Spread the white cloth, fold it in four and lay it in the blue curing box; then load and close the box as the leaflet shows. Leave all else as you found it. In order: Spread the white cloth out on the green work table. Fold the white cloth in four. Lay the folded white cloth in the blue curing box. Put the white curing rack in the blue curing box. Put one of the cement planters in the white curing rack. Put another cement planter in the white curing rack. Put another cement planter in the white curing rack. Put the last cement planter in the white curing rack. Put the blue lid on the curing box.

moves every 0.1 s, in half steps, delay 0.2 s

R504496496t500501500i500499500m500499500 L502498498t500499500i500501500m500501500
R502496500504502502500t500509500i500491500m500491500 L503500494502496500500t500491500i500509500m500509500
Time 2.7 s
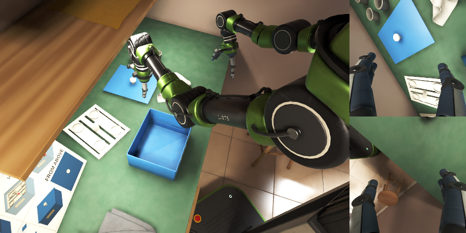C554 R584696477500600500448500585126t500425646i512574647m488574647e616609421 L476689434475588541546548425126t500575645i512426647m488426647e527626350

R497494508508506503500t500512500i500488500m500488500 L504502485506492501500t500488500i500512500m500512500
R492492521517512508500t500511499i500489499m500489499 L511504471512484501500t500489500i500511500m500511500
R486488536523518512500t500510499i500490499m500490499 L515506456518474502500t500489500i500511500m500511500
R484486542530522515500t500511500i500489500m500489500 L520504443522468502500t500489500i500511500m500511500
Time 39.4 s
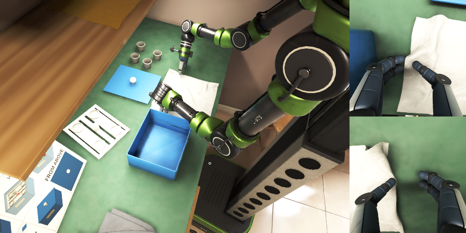C554 R533728502500600499528501596046t500467646i512530646m488530646e592638460 L511728419500600500530500595015t500518646i512485647m488485647e561649340

R484448464500502500500 L548448513t500513500i500487500m500487500
R470462443t500499500 L575464526500502500500t500515500i500485500m500485500
R460480426500502500500 L600480535
R453488417500504500500 L613488542502504500500
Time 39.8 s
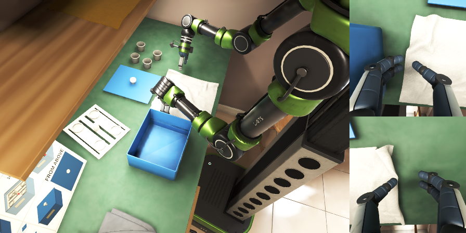C554 R532719501500600500528501596044t500469646i512530646m488530646e594641456 L514719419500600499530501595023t500521645i512481647m488481647e563650337

R452492411 L619492543
R450492409 L623494543504504498500
R452494409498504500500 L623494543
R450494409 L623496543504502498500
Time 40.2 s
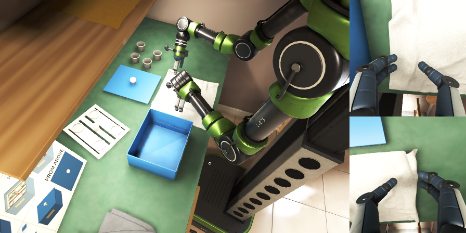C554 R524717487500600500530500595045t500468646i512530646m488530646e594643449 L532717426500600499532501595044t500531645i512470647m488470647e568650334

R450494411498504502500 L621494543504502498500
R452494415 L617494541504502498500
R462494428498502502500 L596494534504502498500
R472496447498502500500 L573496524504502498500
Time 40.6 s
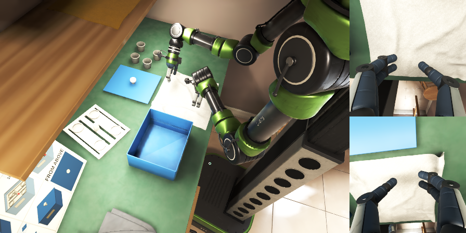C554 R515716471500600499532501595045t500468646i512530646m488530646e593644444 L554716434500600500533500594045t500531645i512469647m488470647e570650334

R485498470 L542498514
R493498487
hold
hold
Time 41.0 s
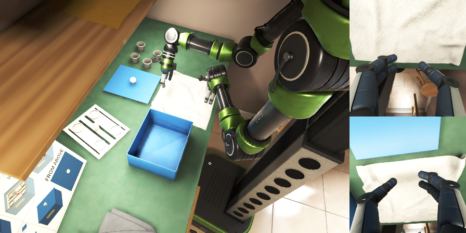C554 R509715461500600498533502594045t500468646i512530646m488530646e591644441 L568715439501600502534498594045t500531645i512469647m488470647e571650336

hold
hold
R502512500502502500500 L500512498
R500528500 L500528498498500502500
R500548502504502500500 L500548498
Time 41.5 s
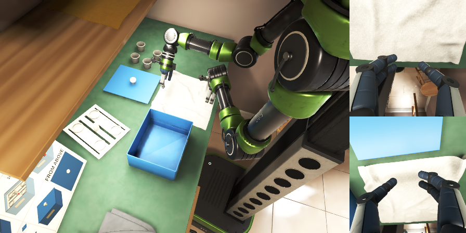C554 R509715461500600498533502594045t500468646i512530646m488530646e591644441 L568715439502600502535497594045t500531645i512469647m488470647e571650336

R498558504 L502558498498500502500
R498554502 L502554498498500502500
R500540500 L502542498
R502526500 L500526500
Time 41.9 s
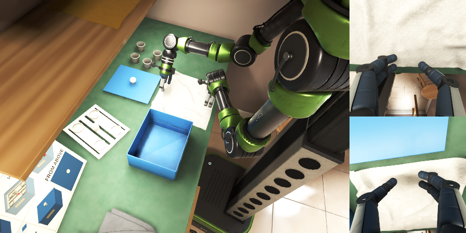C554 R509724461500600500534500594045t500468646i512530646m488530646e589643442 L568724439501600501534499594045t500531645i512469647m488470647e571650338

R502516500 L502516498
L502508498
hold
hold
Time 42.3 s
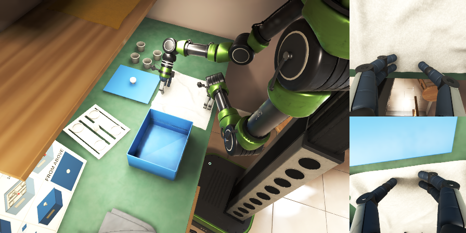C554 R508728462500600500534500594045t500468646i512530646m488530646e587642443 L568728439500600501534499594045t500531645i512469647m488469647e570650340

Rt500504500i500497501m500496501 Lt500496500i500504500m500504500
Rt500505500i500496500m500496500 Li500505500m500505500
Rm500495500 Lt500495500
Rt500505500i500495500m500495500 Lt500495500i500505500
Rt500505500m500495500 Li500505500m500505500
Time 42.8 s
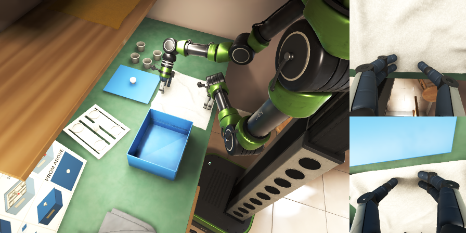C554 R509728462500600500535500594041t500471646i512529646m488529647e587642443 L568728439500600500535500594042t500529645i512470646m488469646e570650340

Rt500505500m500495500 Lt500495500i500505500
Rt500505500i500495500m500495500 Lt500495500i500505500m500499500
Rt500506500m500495500 Lt500495500i500505500m500499500
Ri500495500m500495500 Lt500495500i500505500
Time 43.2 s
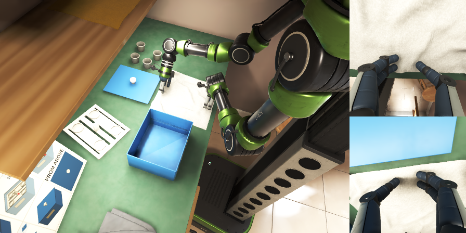C554 R508728462500600500534500594034t500475646i512526646m488526647e587642443 L568728439500600501535500594036t500525645i512473647m488471646e570650340

R504506498t500506500i500495500m500495500 Lt500495500i500505500
Rt500506500i500495500m500495500 Lt500495500i500505500
Rt500501500i500495500m500495500 Lt500495500i500501500
Ri500495500m500494500 Lt500495500
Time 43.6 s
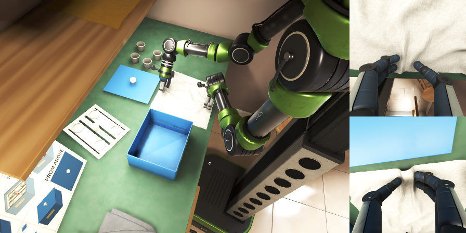C554 R508728462500600500534500594026t500479646i512521646m488522647e587642443 L568728440500600501534499594030t500521646i512475647m488471646e570650340

R504506500i500495500m500494500 Lt500495500
Ri500495500m500494500 Lt500494500
Ri500495500m500494500 Lt500491496i500509498m500507499
Ri500495500m500494500 Lt500482491i500517495m500516496
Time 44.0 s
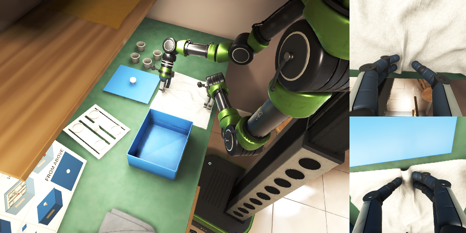C554 R508728462500600500534500594021t500479646i512516647m488518647e587642443 L568728440500600501534499594027t500516646i512474647m488470646e570650340

Ri500495500m500494500 Lt500476486i500523492m500522494
R504506498500502500500i500495500m500499500 Lt500482490m500518495
Ri500494499m500500499 Lt500490495i500512496m500512497
Lt500492497i500512496
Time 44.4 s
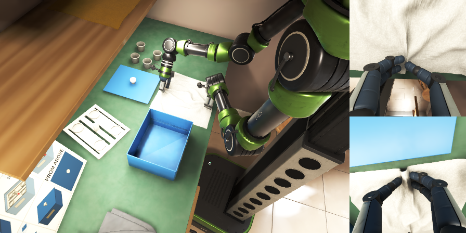C554 R508728462500600500534500594017t500479646i512511647m488514647e587642443 L568729439500600501535499594000t500499638i512488643m488483643e570650340

Ri500495500 Lt500491496i500513495m500509497
Ri500496500 Lt500490496i500514495m500510497
Ri500496500 Lt500490495m500510496
Ri500495500 Lt500489494i500515494m500511496
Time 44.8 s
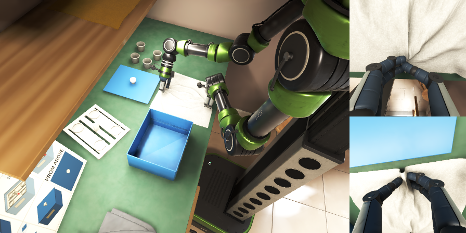C554 R508728462499600500535500594013t500480646i512506646m488513646e587642443 L568729439500600501535499594000t500497638i512488644m488487643e570650340

Rt500502499i500499500 Li500516494
Rt500512496i500493497m500492498
Rt500521491i500486492m500485494 Li500516493m500512495
Rt500524488i500482490m500481492 Lt500488493
